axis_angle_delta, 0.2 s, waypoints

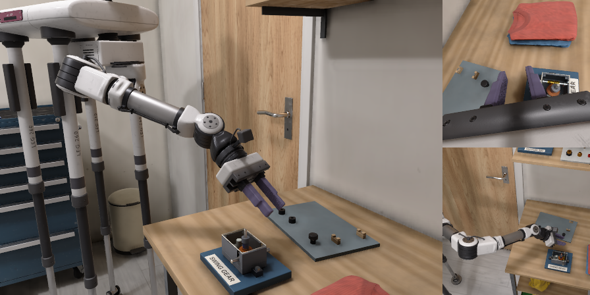R 903 -276 126, 77 -16 -61, -21 -98 0, 33. Base. Camera 1163 -904 428, -50 83 -25, 86 51 -3

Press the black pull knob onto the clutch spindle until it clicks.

position: 2.6 4.7 -0.2; rotation: -0.28 -0.71 0.65 0.7
base: 0.0 0.0 0.0
